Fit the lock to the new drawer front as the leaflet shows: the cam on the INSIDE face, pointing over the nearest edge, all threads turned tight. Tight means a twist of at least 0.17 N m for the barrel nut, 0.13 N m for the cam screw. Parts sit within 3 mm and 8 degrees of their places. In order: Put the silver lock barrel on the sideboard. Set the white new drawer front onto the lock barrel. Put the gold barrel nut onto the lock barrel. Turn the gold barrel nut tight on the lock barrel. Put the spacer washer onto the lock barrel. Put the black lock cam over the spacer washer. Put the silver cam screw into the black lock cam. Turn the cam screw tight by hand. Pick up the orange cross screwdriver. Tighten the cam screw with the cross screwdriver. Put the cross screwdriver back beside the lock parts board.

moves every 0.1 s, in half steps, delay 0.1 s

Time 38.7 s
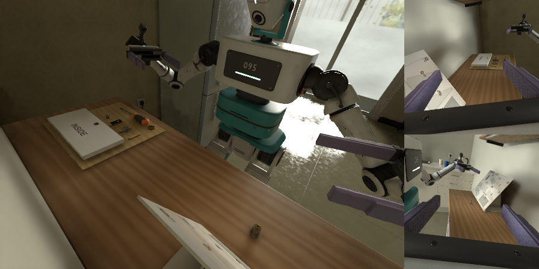C534 R469548426560507420420496440128e473591518 L556548312407507536536497593128e642587345

hold
R500494500 L500494500
R500480500e500482500 L500480500e500482500
R500464500e500464500 L500464500e500464500
R500454500e497454500 L500454500e500454500
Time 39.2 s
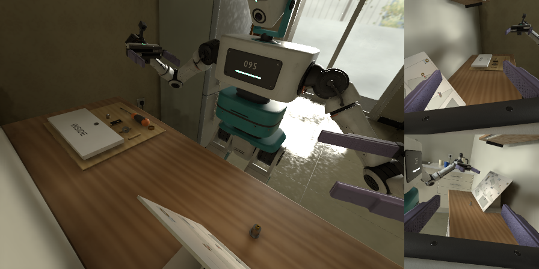C534 R469544426560507420420496440128e472587518 L556544312407507536536497593128e642583344

R500454500e497456500 L500454500e501456499
R500460500e500460500 L500460500e500460500
R500476500e506470500 L500476500e499470504
R500492500
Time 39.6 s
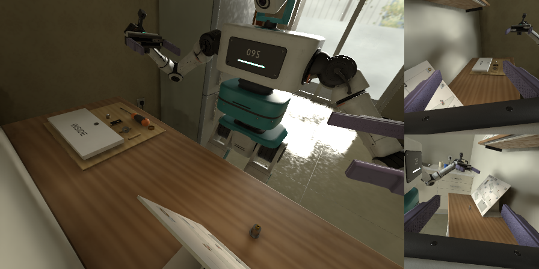C534 R469536426560507420420495440128e472579518 L556536312407507536536497593128e642574345

hold
L500500500
hold
hold
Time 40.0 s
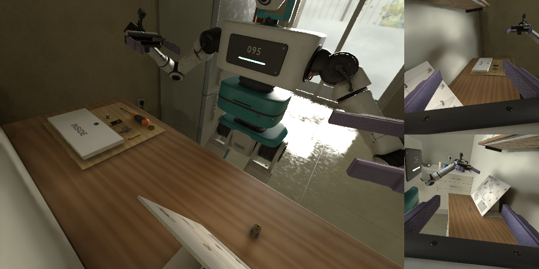C534 R469536426560507420420496440128e473578518 L556536312407507536536497593128e642574345

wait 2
R496512483510500495494 L486514501504500490492
R491526468518502492488 L470530503507498480485
R489536458525502490500 L459544504511496470500
R487544454530504487481 L455556505512494462477
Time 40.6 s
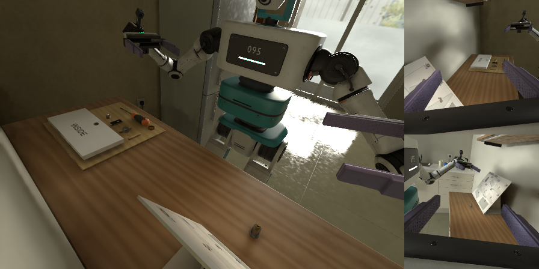C534 R468539422560512421420504440128e469574518 L552540312408515536535490593127e643571343

R483560447540508485500 L451576507514488451500
R480578442549512484494 L449596506515482441493
R470600444560520487500 L458612502513472434500
R459616453567528490494 L469618496507464432492e494464476
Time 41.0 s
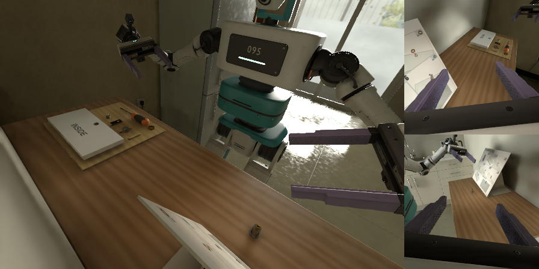C534 R465551412559527424419528448103e463565520 L542555314415541532521471593098e644565340

R450610475562532494500 L483600493501460442500
R444598493555534498500 L491578489494460452500
R444588503551536500494e475440489 L498566487491460459493
R439582505551542506500e480480480 L498554487481454467500
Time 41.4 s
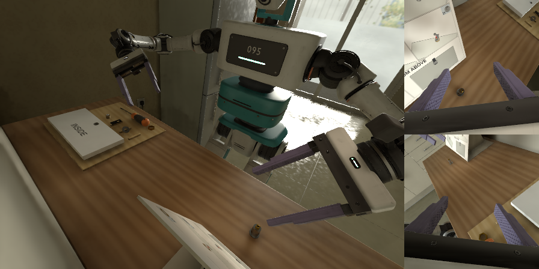C534 R453577406543561434414549489091e452542519 L537579312437577509476470592083e641558334

R436574499549546511494e481520464 L497540492473450473492
R447548485541546520500e479542449 L493516502471456488500
R460520467533546529494 L488500511470466500493
R477482450518540537500 L487492523474478509500
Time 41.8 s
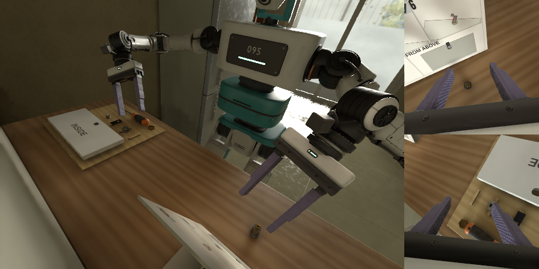C534 R441590404516584448413537533079e447550508 L536586312452584474443493582068e636560333

R497450441502532542493 L485490535479490511492
R518436447492520542500 L489492539485498511500
R534436456486508536494 L492498536491500508500
R542448471486500528500 L497500521496500504500
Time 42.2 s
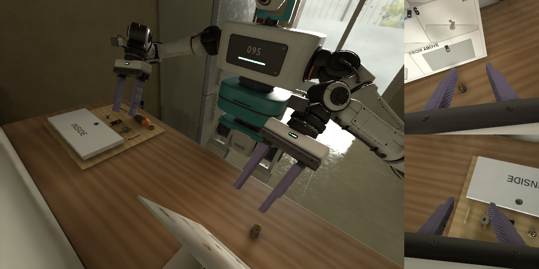C534 R441581393483585450415513551072e444554495 L534584318449576460438500578060e636563334

R541464481488494519494
R537476485491492516500 L500500500
R531482490494492513500
R518490495
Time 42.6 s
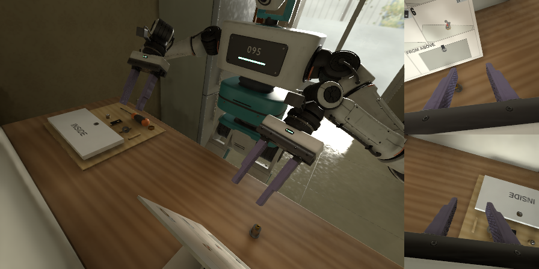C534 R450572388470576442412502548060e443556488 L533584321448574458437500578060e636564334

hold
R500502500500500500500
hold
R500500500
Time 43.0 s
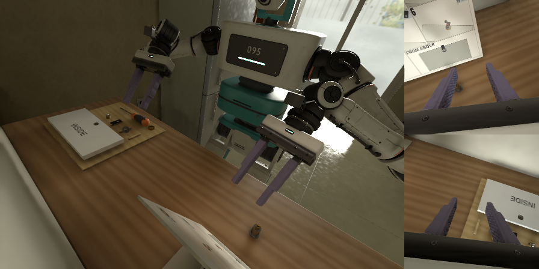C534 R452571388469574441411500546060e442556486 L533584321448574458438500578060e636564334

B500500501
B500500507
B500500518
B500500530
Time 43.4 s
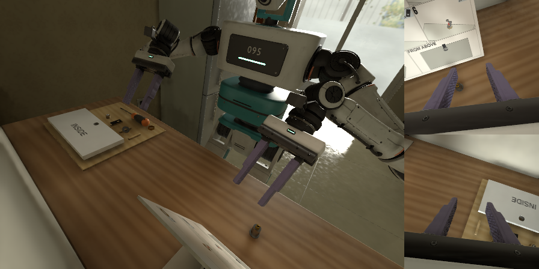C534 R453571386470574440411500545060e442556485 L535584320449574457436500577060e637564335

R501500499 B500500542
L503500500 B500500552
B500500560
R502500499 B500500567
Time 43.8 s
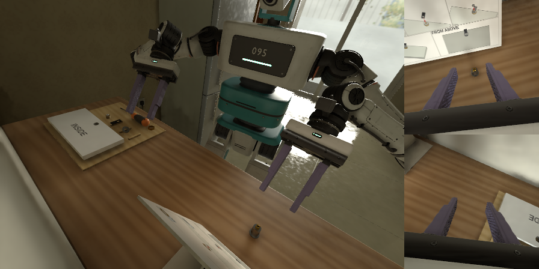C534 R464571368480574436405500530060e437556464 L556584316456575450425500566060e655563348

B500500572
L502500499 B500500576
B500500577
B500500576
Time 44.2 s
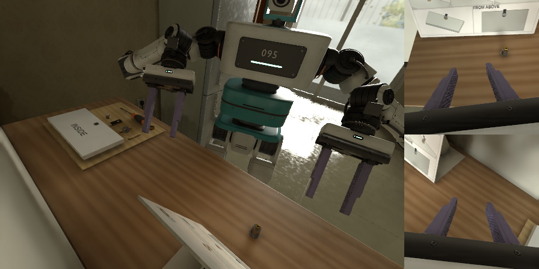C534 R482571349493574434401500511060e436556441 L582584316467575442413500550060e670563364

B500500573
B500500569
B500500562
B500500554
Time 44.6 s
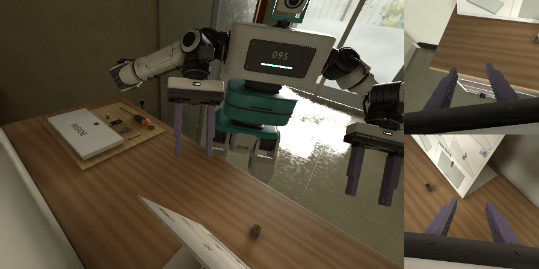C534 R508571331509574434401500487060e442556406 L612584323481574436404500528060e688563394

L498500500 B500500545
B500500534
R498500500 L498500498 B500500522
B500500510
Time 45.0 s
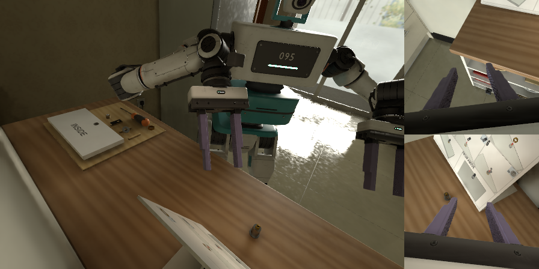C534 R520571325516574435403500477060e447556394 L625584329488574434402500518060e693563406

R496500500 L498500498 B492500502
B478500498
B464500498
R501496506 B459500499
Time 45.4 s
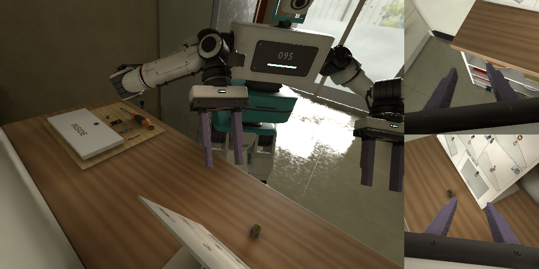C534 R520572331516575435403500476060e447556396 L625584334489575434401500517060e693564411

B464500499
B478500500
B493500498
B501500490
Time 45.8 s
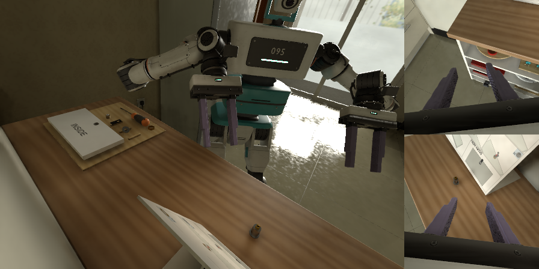C534 R519571345516574435403500476060e446556412 L624583348489574434402500517060e692564425

B503500479
L498500500 B501500468
B500500458
R498500500 L498500500 B499500449
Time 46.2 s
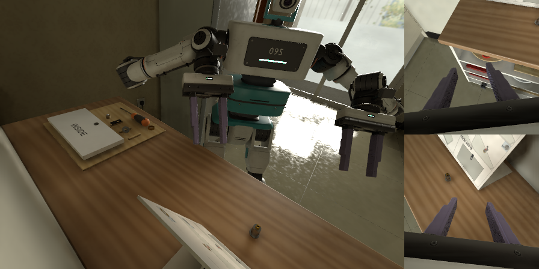C534 R508571349510574434401500485060e442556423 L613584342482574436404500526060e688564414

L498500500500502500500 B500500441
R498500501 B500500435
B500500429
B499500425
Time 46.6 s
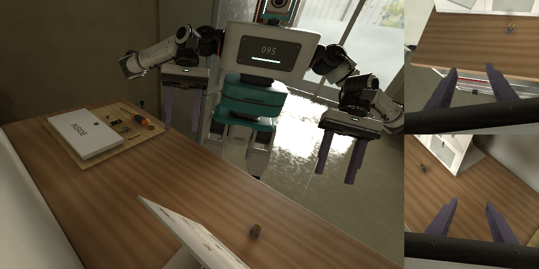C534 R490571360499574433400500502060e437556441 L592584336472575440410500543060e680564397

R499500503 B500500422
B500500421
B500500422
B500500425
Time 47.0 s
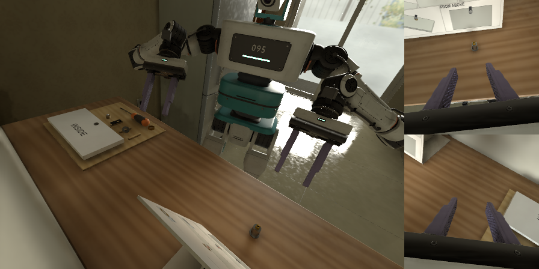C534 R467571382483574435403500525060e435556473 L561584334458575448422500563060e661564373

B500500428
B500500433
B500500440
R501500499 B500500448
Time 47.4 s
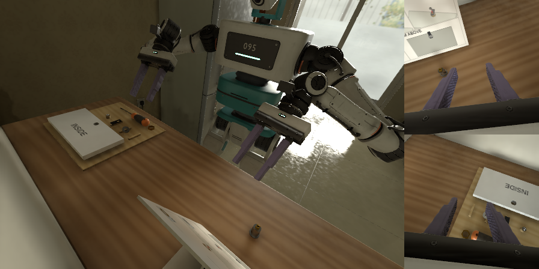C534 R451571408469574441412500547060e442556507 L531584340447575459439500579060e634564352

B500500457
B500500466
B500500477
R500500497 L501500498 B500500488
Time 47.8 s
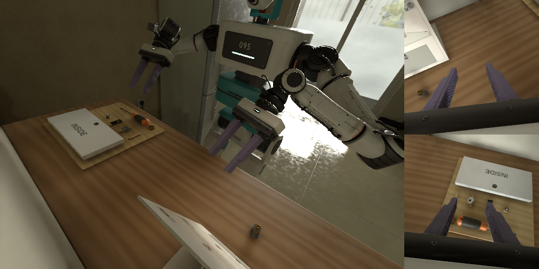C534 R446571421462574445417500556060e448556520 L518584344443575465448500585060e621564346

L504500498
L503500499
hold
hold
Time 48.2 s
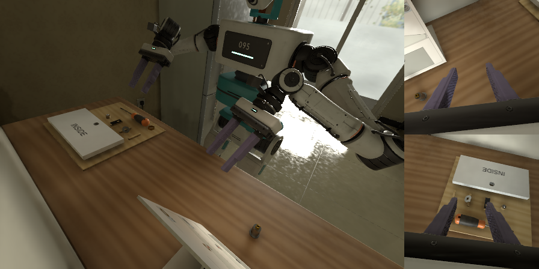C534 R445571421462574445418500557060e448556520 L518584345443575466448500586060e622563345

hold
L509500487516482499500
L518500474531462497500
L526500462541444494500
L532500454546432493500
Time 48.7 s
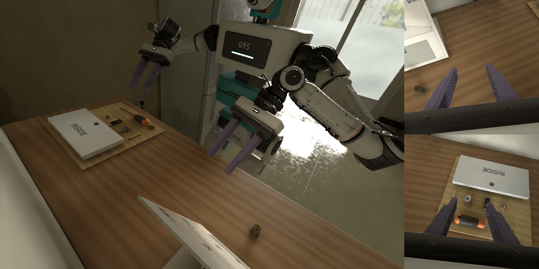C534 R445571421462574445418500557060e448556520 L520584342448579467437491577060e619564345

L534500451545424492500e463472479
L536498452541420490500e477442470
L537496450535416488500e480430469
L536496452532416486500e479432474
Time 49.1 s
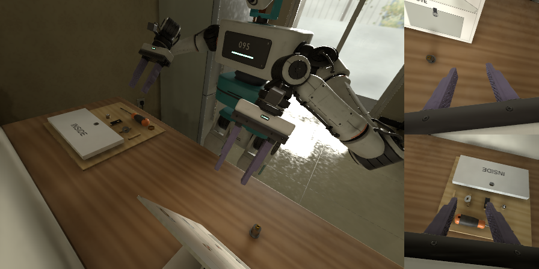C534 R445571421462574445418500557060e448556520 L528584330474593474404478519060e611554339

L536496452527414485500e479434478
L536496452520412485500e478436482
L536504452512414482500e477442487
L533514455508422481500e480448491
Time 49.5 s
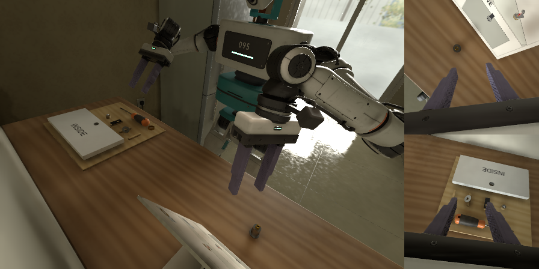C534 R445571421462574445418500557060e448556520 L535583321496598482409489460060e607544336

L526534467504446488500e489466495
L516550480500470493500e503492499
L512556489499486497500e504506501
L506550495e506514502
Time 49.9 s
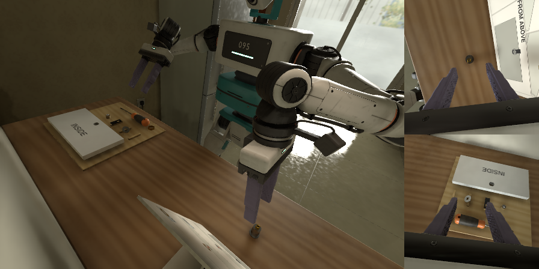C534 R445571421462574445418500557060e448556520 L541591313514598489434501425060e605537335

L502528497
L500508500
L500500500
hold
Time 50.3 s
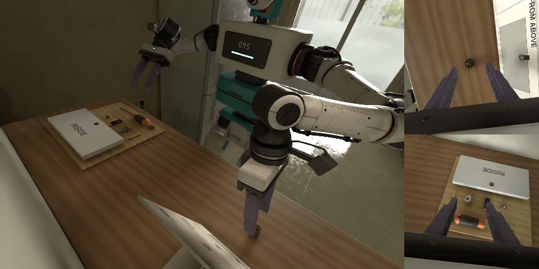C534 R445571421462574445418500557060e448556520 L541596313514598489435500424060e605539335

L500504500500502500488
L506518499
L513534499500504500483
L514540497500504500500
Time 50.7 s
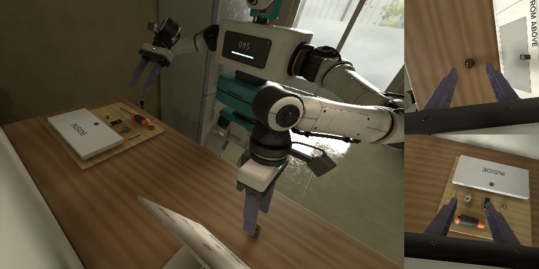C534 R445571421462574445418500557060e448556521 L542598313513598489434500425060e606539335

L509538497500504500497
L505532496
L502528497
L503518499
